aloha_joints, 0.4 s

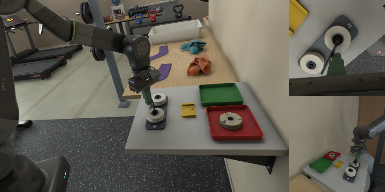R joints -26 38 81 0 61 -93, 552 168 78, 0 -1 -100, -87 -49 0, 0. Torso joints 431. Camera 495 -420 467, 7 85 -52, 96 -19 -19
[-0.456, 0.662, 1.421, -0.006, 1.058, -1.624, 0.00, 0.431]

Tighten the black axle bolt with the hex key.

[-0.348, 0.762, 1.240, 0.002, 1.145, -1.826, 0.00, 0.431]
